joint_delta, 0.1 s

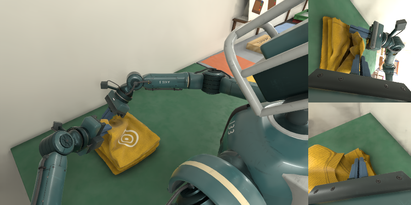R joints 80 -2 -78 57 -86 52 -26, 565 187 80, 15 70 -70, 98 -21 0, 2. L joints 39 73 -32 114 115 -53 -150, 459 218 142, 36 -78 -52, -11 -59 80, 5. Torso joints 258. Base. Camera -24 410 638, 61 -50 -62, -65 -76 -1

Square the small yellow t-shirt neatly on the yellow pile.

R494510500506501499493501 L499500500500500501498499
